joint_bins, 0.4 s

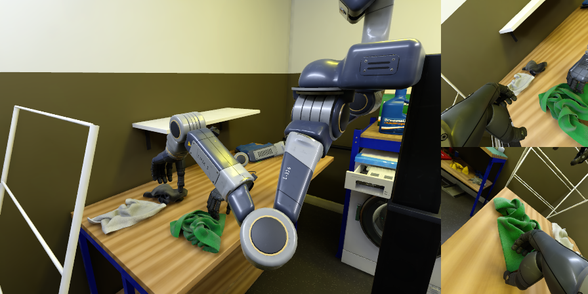R joints 5 48 -75 57 77 -46 -49, 470 118 816, 1 7 -100, 9 99 7, 46, tips 15 16 124, 21 77 125, 4 77 125, -12 78 122, -28 80 109. L joints 88 54 -66 112 61 -79 -2, 447 363 1054, 9 -2 -100, -98 16 -9, 59, tips 15 -10 125, 21 -84 126, 4 -84 125, -13 -84 122, -28 -87 109. Torso joints 651. Base. Camera -102 754 1354, 64 -71 -28, -75 -66 -3

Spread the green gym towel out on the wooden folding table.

128 128 128 128 128 128 128 70 128 132 128 128 124 128 128 123 128 128 123 128 128 125 128 128 128 128 128 128 128 128 157 128 128 128 128 128 128 128 128 128 128 128 128 128 128 128 128 128 128 128
